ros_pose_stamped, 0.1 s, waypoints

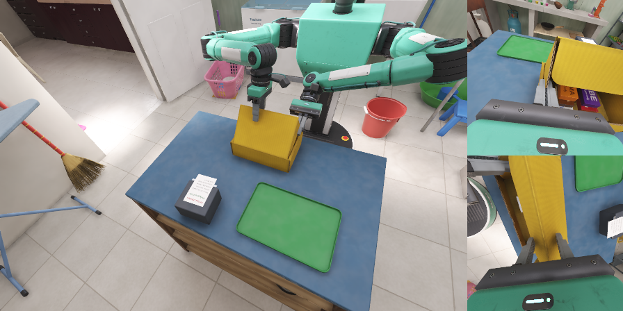R 634 -153 974, 23 0 -97, 97 -2 23, 45. L 612 -5 915, 91 0 -43, 0 -100 0, 2. Base. Camera 1209 113 1508, -52 -38 -77, -46 88 -12
right_pose: {position: {x: 0.6343, y: -0.1526, z: 0.9741}, orientation: {x: 0.709, y: 0.696, z: 0.082, w: 0.079}}
right_gripper: {position: 0.0449}
left_pose: {position: {x: 0.6121, y: -0.0046, z: 0.9146}, orientation: {x: 0.844, y: 0.001, z: 0.536, w: 0.002}}
left_gripper: {position: 0.0021}
base: {forward: 0.0000, left: 0.0000, turn_left: 0.000}

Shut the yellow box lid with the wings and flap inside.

right_pose: {position: {x: 0.6349, y: -0.1524, z: 0.9724}, orientation: {x: 0.709, y: 0.696, z: 0.082, w: 0.078}}
right_gripper: {position: 0.0437}
left_pose: {position: {x: 0.6121, y: -0.0045, z: 0.9155}, orientation: {x: 0.845, y: 0.002, z: 0.535, w: 0.002}}
left_gripper: {position: 0.0161}
base: {forward: 0.0002, left: 0.0003, turn_left: -0.001}
